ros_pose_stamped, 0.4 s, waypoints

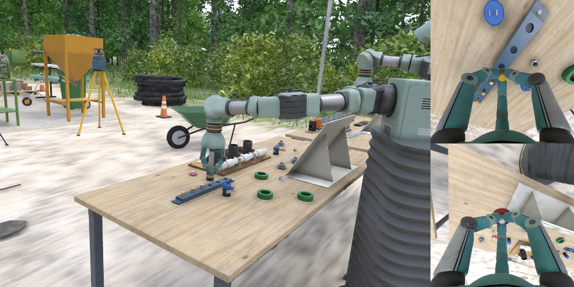R 509 113 292, 0 0 -100, -78 63 0, 6, tips 0 -12 145, 10 5 146, -10 5 146. L -76 775 76, 0 0 -100, 54 -84 0, 11, tips 0 13 146, 12 -7 146, -11 -7 146. Base. Camera -1298 616 484, 96 12 -24, 14 -99 6
right_pose: {position: {x: 0.5091, y: 0.1133, z: 0.2920}, orientation: {x: 0.429, y: -0.903, z: 0.001, w: 0.001}}
right_gripper: {position: 0.0064}
right_thumb: {thumb_x: 0.0000, thumb_y: -0.0115, thumb_z: 0.1455}
right_index: {index_x: 0.0100, index_y: 0.0046, index_z: 0.1456}
right_middle: {middle_x: -0.0101, middle_y: 0.0047, middle_z: 0.1456}
left_pose: {position: {x: -0.0762, y: 0.7752, z: 0.0760}, orientation: {x: 0.959, y: 0.284, z: 0.002, w: 0.000}}
left_gripper: {position: 0.0106}
left_thumb: {thumb_x: 0.0000, thumb_y: 0.0135, thumb_z: 0.1459}
left_index: {index_x: 0.0117, index_y: -0.0066, index_z: 0.1455}
left_middle: {middle_x: -0.0111, middle_y: -0.0065, middle_z: 0.1460}
base: {forward: 0.0000, left: 0.0000, turn_left: 0.000}

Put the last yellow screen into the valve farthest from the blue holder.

right_pose: {position: {x: 0.5095, y: 0.1133, z: 0.2922}, orientation: {x: 0.429, y: -0.903, z: 0.001, w: 0.001}}
right_gripper: {position: 0.0000}
right_thumb: {thumb_x: 0.0000, thumb_y: -0.0018, thumb_z: 0.1403}
right_index: {index_x: -0.0033, index_y: -0.0030, index_z: 0.1375}
right_middle: {middle_x: 0.0050, middle_y: -0.0051, middle_z: 0.1357}
left_pose: {position: {x: 0.0078, y: 0.7556, z: 0.1107}, orientation: {x: 0.959, y: 0.283, z: 0.002, w: 0.001}}
left_gripper: {position: 0.0000}
left_thumb: {thumb_x: 0.0000, thumb_y: 0.0065, thumb_z: 0.1419}
left_index: {index_x: 0.0027, index_y: -0.0014, index_z: 0.1403}
left_middle: {middle_x: -0.0017, middle_y: -0.0010, middle_z: 0.1412}
base: {forward: -0.0001, left: 0.0000, turn_left: 0.000}
